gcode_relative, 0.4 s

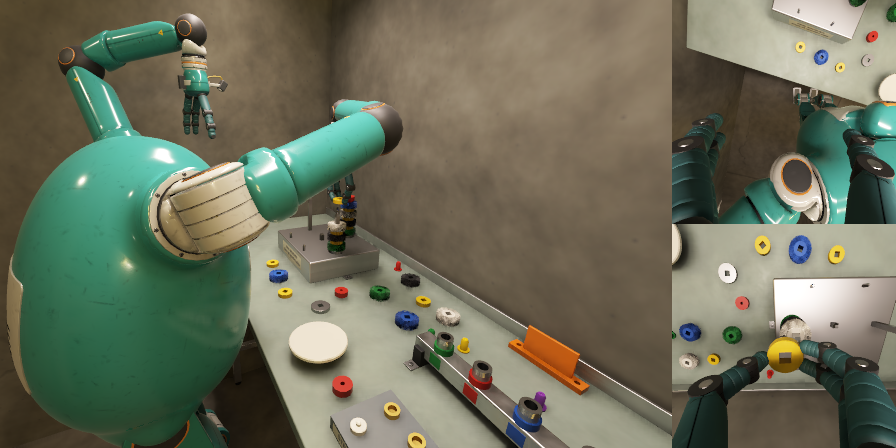R 489 30 250, 0 0 -100, 21 98 0, 31, tips 0 -24 144, 12 24 146, -12 23 146. L 190 266 427, 0 0 -100, 0 -100 0, 126, tips 0 75 145, 12 -74 147, -12 -74 147. Base. Camera -141 -648 489, 64 70 -33, 75 -66 3

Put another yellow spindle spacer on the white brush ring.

T1 G91 G1 X6.3 Y15.4 Z-2.7 A0.2 B-0.1 C0.4 S15.9
